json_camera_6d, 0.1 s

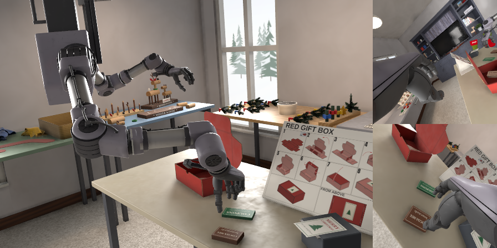R 120 234 1094, 8 97 24, 50 -25 83, 74, tips 15 2 125, 25 91 126, 5 91 125, -11 40 66, -27 37 59. L 4 -196 1849, 49 84 -21, -54 49 69, 45, tips 15 -17 124, 23 -77 125, 5 -77 125, -11 -40 66, -27 -37 59. Base. Camera 1366, -9 -97 -23
{"right": {"position": [0.120, 0.234, 1.094], "rotation": [-0.861, -0.049, 0.506, 0.501, -0.246, 0.830], "gripper": 0.074, "thumb": [0.015, 0.002, 0.125], "index": [0.025, 0.091, 0.126], "middle": [0.005, 0.091, 0.125], "ring": [-0.011, 0.040, 0.066], "little": [-0.027, 0.037, 0.059]}, "left": {"position": [0.004, -0.196, 1.849], "rotation": [-0.682, 0.223, -0.696, -0.539, 0.490, 0.685], "gripper": 0.045, "thumb": [0.015, -0.017, 0.124], "index": [0.023, -0.077, 0.125], "middle": [0.005, -0.077, 0.125], "ring": [-0.011, -0.040, 0.066], "little": [-0.027, -0.037, 0.059]}, "base": [0.000, 0.000, 0.000]}

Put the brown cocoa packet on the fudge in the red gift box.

{"right": {"position": [0.121, 0.237, 1.084], "rotation": [-0.856, -0.048, 0.514, 0.509, -0.244, 0.825], "gripper": 0.074, "thumb": [0.015, 0.003, 0.125], "index": [0.025, 0.092, 0.125], "middle": [0.005, 0.091, 0.125], "ring": [-0.011, 0.040, 0.065], "little": [-0.027, 0.038, 0.059]}, "left": {"position": [0.004, -0.196, 1.849], "rotation": [-0.682, 0.224, -0.696, -0.539, 0.489, 0.686], "gripper": 0.045, "thumb": [0.015, -0.017, 0.124], "index": [0.023, -0.077, 0.125], "middle": [0.005, -0.077, 0.125], "ring": [-0.011, -0.040, 0.067], "little": [-0.027, -0.037, 0.059]}, "base": [0.000, 0.000, 0.000]}
